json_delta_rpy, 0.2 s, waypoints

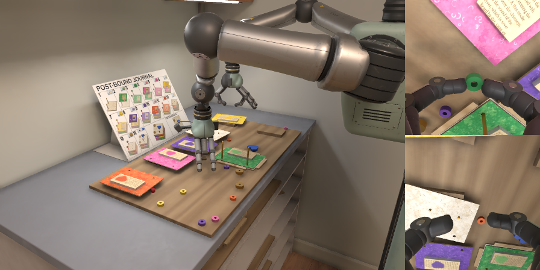R 600 -230 994, 0 0 -100, -96 -27 0, 35, tips 0 -30 128, 23 102 129, 0 23 130, -23 103 129. L 545 104 901, 0 0 -100, 63 -77 0, 14, tips 0 19 129, 23 -95 136, 0 -13 130, -23 -95 136. Base. Camera 49 948 1373, 47 -80 -37, -86 -51 1

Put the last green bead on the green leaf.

{"right": {"position": {"x": 0.1, "y": 0.1, "z": -0.5}, "rotation": {"roll": 0.0, "pitch": 0.0, "yaw": 0.2}, "grip": 0.23, "thumb": {"thumb_x": 0.0, "thumb_y": 6.0, "thumb_z": 1.0}, "index": {"index_x": 0.0, "index_y": -0.3, "index_z": 0.6}, "middle": {"middle_x": 0.0, "middle_y": -0.5, "middle_z": -0.2}, "ring": {"ring_x": 0.0, "ring_y": -0.8, "ring_z": -0.1}}, "left": {"position": {"x": 0.1, "y": -0.2, "z": 3.1}, "grip": 0.00, "thumb": {"thumb_x": 0.0, "thumb_y": -1.3, "thumb_z": -1.0}, "index": {"index_x": 0.0, "index_y": 0.4, "index_z": 0.3}, "middle": {"middle_x": 0.0, "middle_y": 2.5, "middle_z": -1.0}, "ring": {"ring_x": 0.0, "ring_y": 0.4, "ring_z": 0.3}}, "base": {"forward": -0.1, "left": 0.0, "turn_left": 0.0}}
